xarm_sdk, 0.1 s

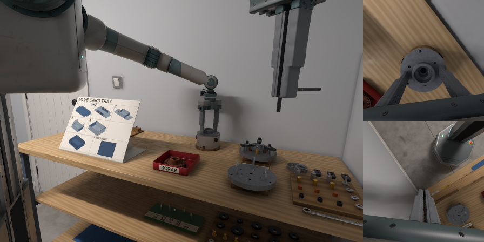R 425 -359 370, 0 0 -100, -6 100 0, 4. L 704 376 98, 0 0 -100, 98 20 0, 82. Base. Camera 167 -599 390, 35 91 -21, 93 -36 1
right.set_servo_cartesian([425.4, -358.6, 370.5, -179.9, -0.2, -176.3])
right.set_gripper_position(29)
left.set_servo_cartesian([704.1, 376.4, 97.7, -179.9, 0.1, 101.4])
left.set_gripper_position(542)
base.move(0.0, 0.0, 0.0)

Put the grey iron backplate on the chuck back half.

right.set_servo_cartesian([425.5, -358.5, 370.6, -179.9, -0.2, -176.3])
right.set_gripper_position(0)
left.set_servo_cartesian([703.5, 377.1, 105.1, -179.8, 0.0, 101.5])
